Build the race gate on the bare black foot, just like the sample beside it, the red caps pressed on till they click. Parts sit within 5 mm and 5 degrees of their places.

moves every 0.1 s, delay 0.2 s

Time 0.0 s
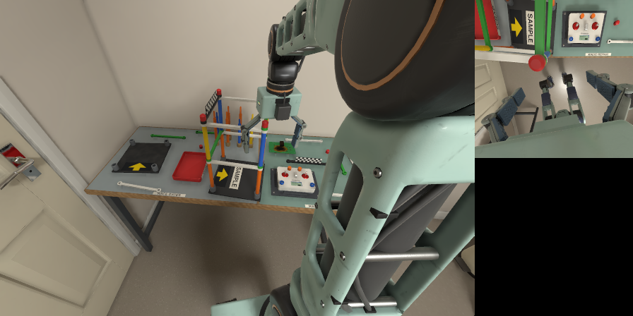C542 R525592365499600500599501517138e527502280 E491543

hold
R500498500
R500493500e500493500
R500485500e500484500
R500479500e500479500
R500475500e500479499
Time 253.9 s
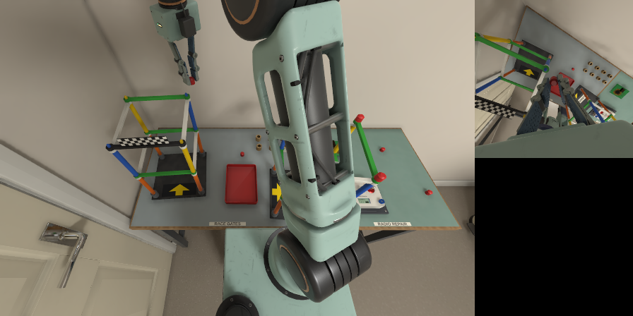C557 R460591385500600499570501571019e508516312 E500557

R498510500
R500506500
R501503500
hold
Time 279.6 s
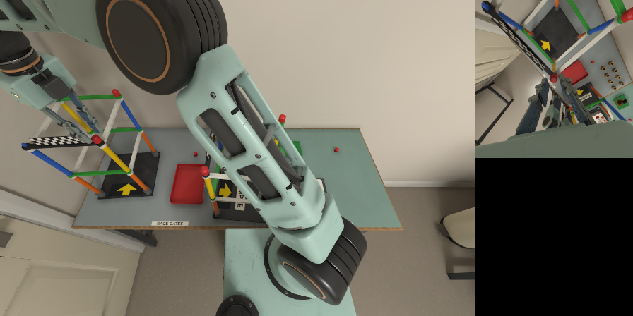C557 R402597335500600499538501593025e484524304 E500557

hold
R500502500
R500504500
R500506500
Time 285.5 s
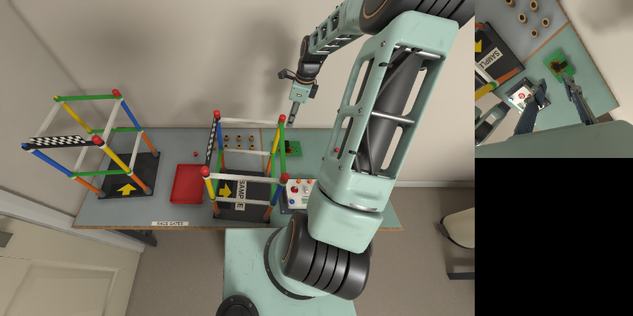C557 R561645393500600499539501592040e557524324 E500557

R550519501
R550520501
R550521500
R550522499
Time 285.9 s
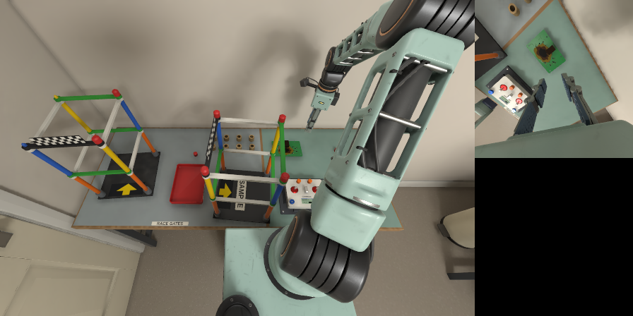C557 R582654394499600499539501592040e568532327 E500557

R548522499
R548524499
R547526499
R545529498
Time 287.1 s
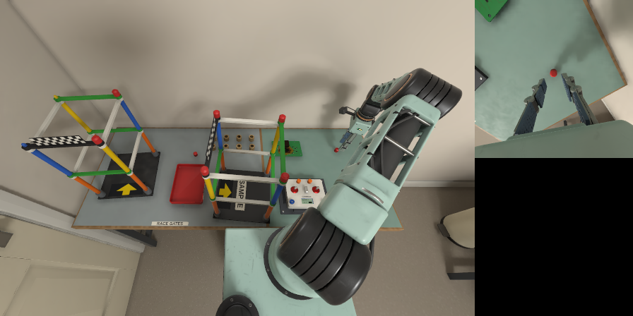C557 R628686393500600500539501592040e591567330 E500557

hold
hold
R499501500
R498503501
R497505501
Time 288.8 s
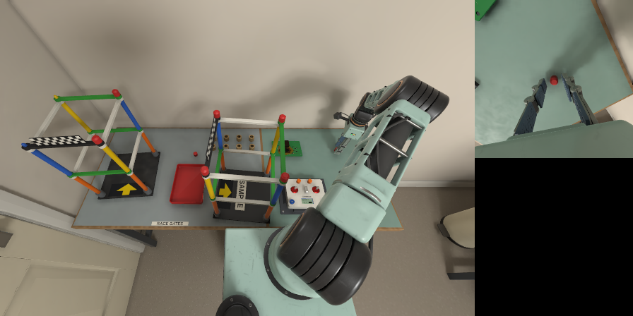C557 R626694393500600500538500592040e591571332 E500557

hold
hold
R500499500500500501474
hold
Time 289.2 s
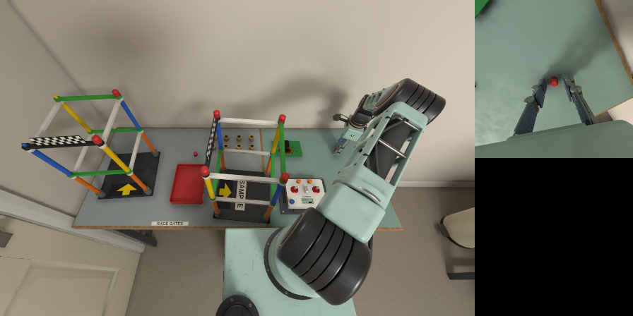C557 R626695393500600501538500592040e591572332 E500557

hold
hold
hold
hold
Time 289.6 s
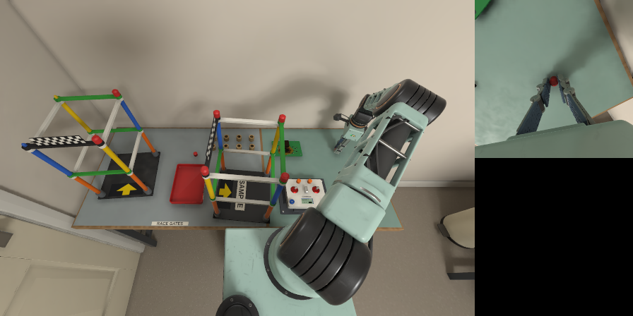C557 R626695393499600501538500592019e592573332 E500557

R500500500500500500494
hold
hold
hold
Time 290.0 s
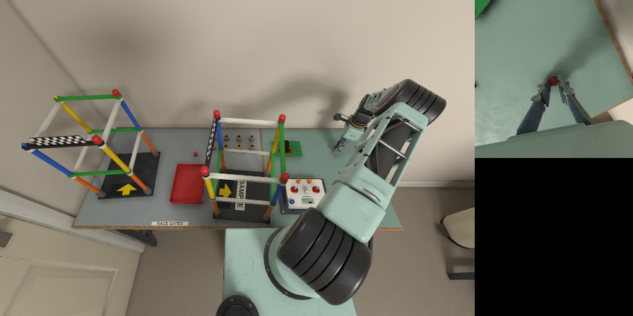C557 R626695393499600501538500592018e592573332 E500557

hold
R500490500
R497479500
R489467501
R480461501
R471460501
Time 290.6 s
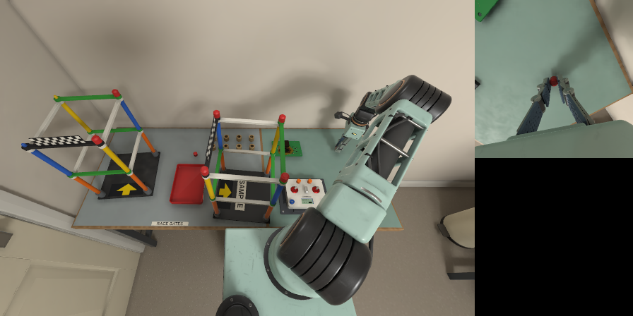C557 R625689393499600501538500592018e590565331 E500557

R463463501499500500500
R458467502
R457469502
R456471501
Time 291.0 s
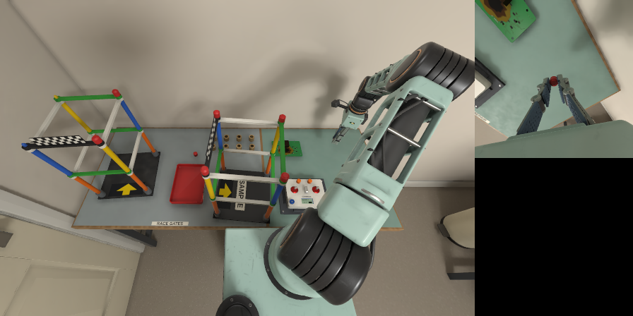C557 R611672394500600501538499592018e581547329 E500557

R455472501
R454472502
R455472502
R455472502
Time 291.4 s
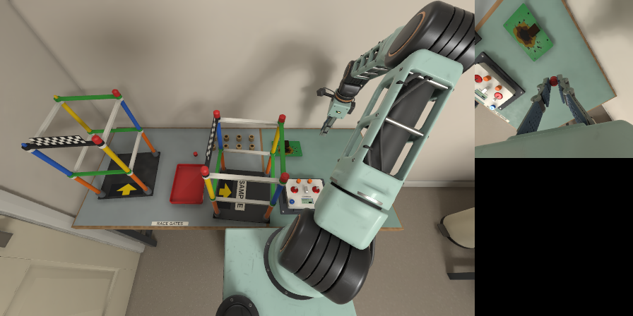C557 R591659394500600501538499592018e570534327 E500557

R455472501
R456472501
R456471501
R456470501
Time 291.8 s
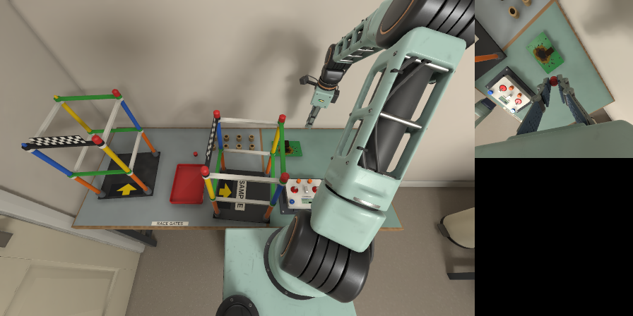C557 R572647395500600500538500592018e560525324 E500557

R456470501
R456471500
R456471499
R455470499
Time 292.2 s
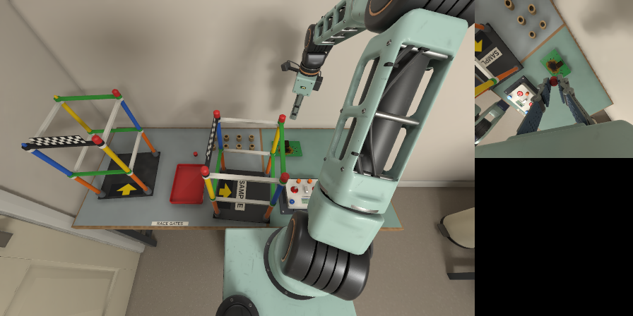C557 R552634395500600500538500592018e550518319 E500557

R455471499
R455472498
R455473497
R454474497
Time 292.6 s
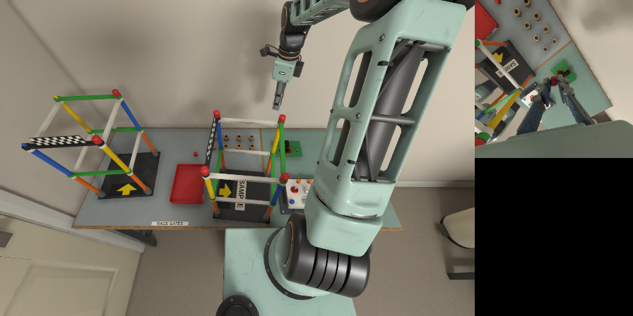C557 R533621394500600500538500593018e542513315 E500557

R453476496
R453477495
R453477495
R452479495
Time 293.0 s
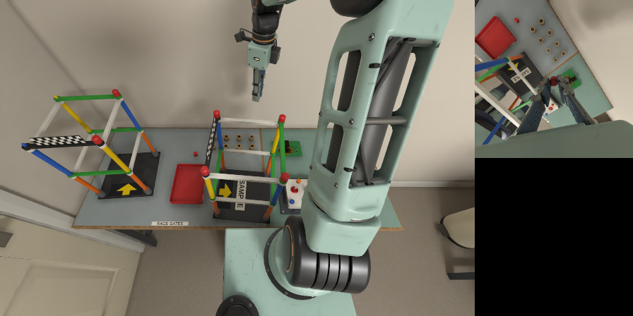C557 R513610392500600500538500593018e534511312 E500557

R451480494
R451481494
R451481494
R451482493
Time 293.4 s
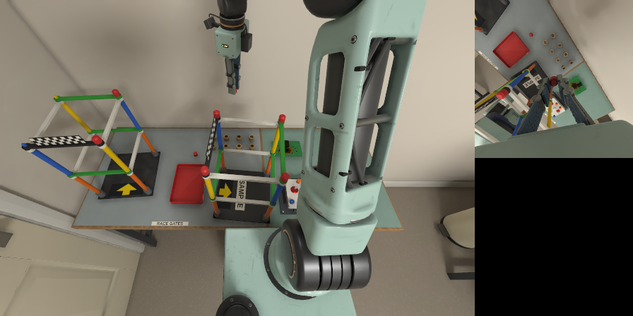C557 R492601390500600500538500593018e526511312 E500557

R450484493
R449486492
R451488493
R461491494
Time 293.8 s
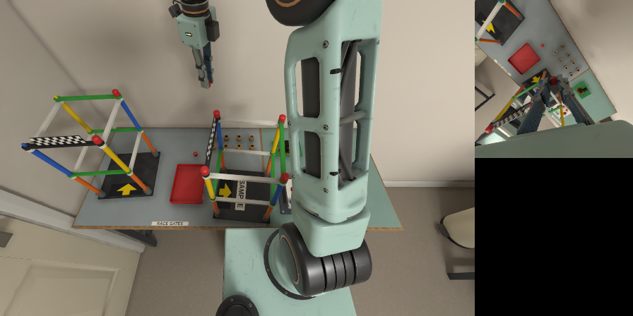C557 R470593387500600499538501593018e517515315 E500557

R472494496
R486497498
hold
R500500500
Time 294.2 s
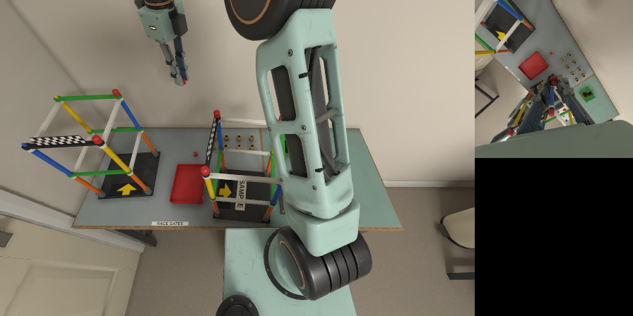C557 R454589384500600499538501593018e510518317 E500557

hold
hold
B500501500
B500505500
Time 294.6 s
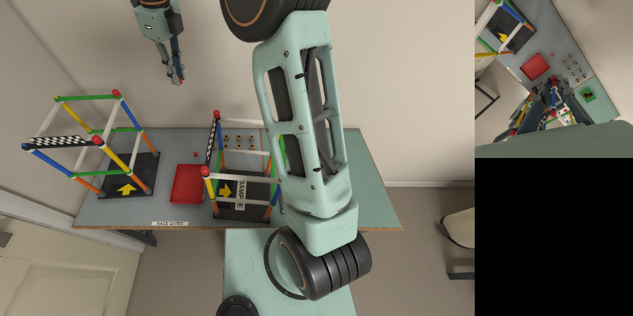C557 R454589384499600499538501593018e510518317 E500557

B500509500
B500512500
B500516500
B500519500
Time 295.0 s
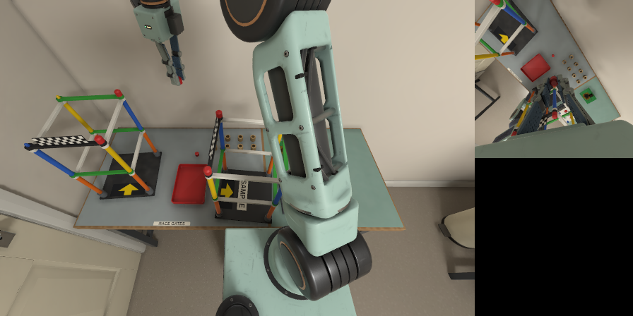C557 R454589384499600499538501593018e510518317 E500557

B500522500
B500525500
B500528499
B500530499
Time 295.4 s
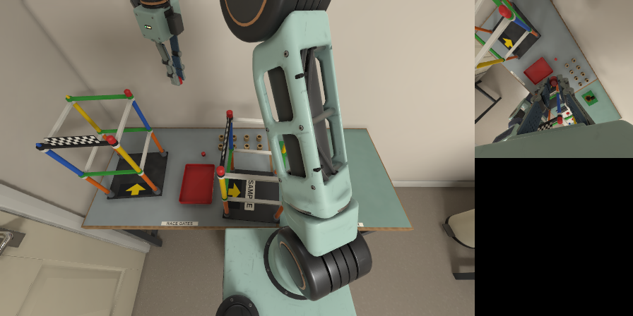C557 R454589384499600499538501593018e510518317 E500557

B500532500
B500534500
B500536500
B500537500
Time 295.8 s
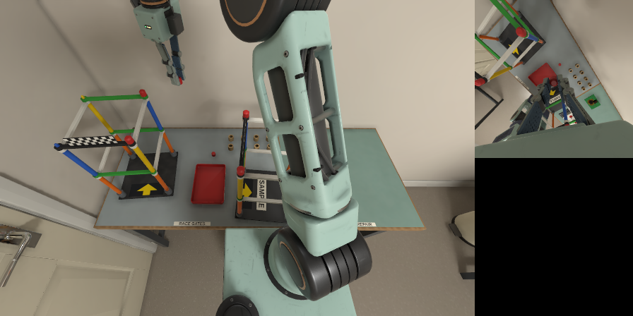C557 R454589384499600499538501593018e510518317 E500557

B500538500
B500538499
B500539499
B500539500
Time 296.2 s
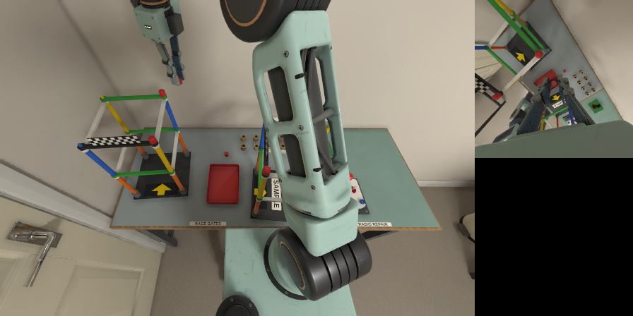C557 R454589384500600499538501593018e510518317 E500557

B500538500
B500537500
B500536500
B500535500
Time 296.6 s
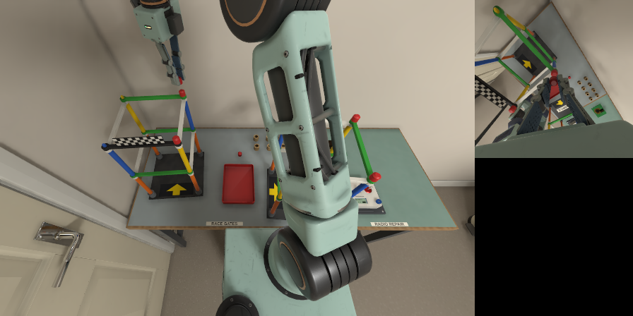C557 R454589384500600499538501593018e510518317 E500557

B500533499
B500531499
B500528500
B500526500
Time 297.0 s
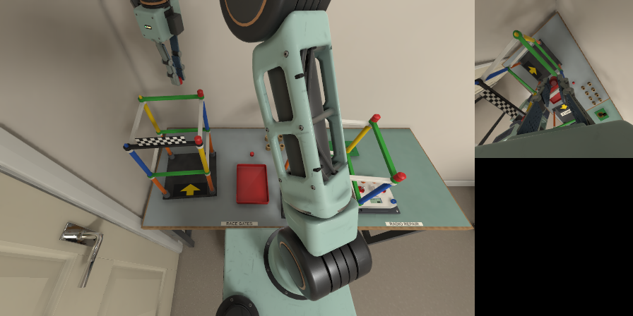C557 R454589384500600499538501593018e510518317 E500557

B500523500
B500520500
B500517500
B500513500
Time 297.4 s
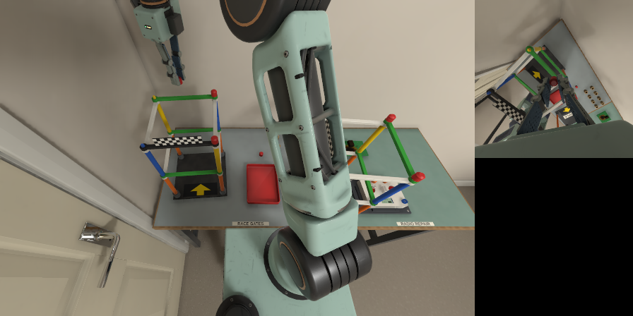C557 R454589384500600499538501593018e510518317 E500557

B500509500
B500506500
hold
hold
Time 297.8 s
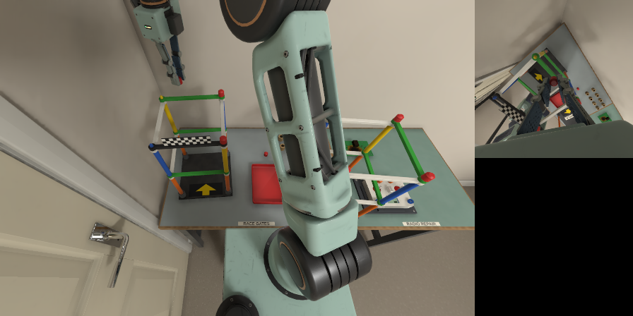C557 R454589384500600499538501593018e510518317 E500557

hold
hold
hold
R492496497
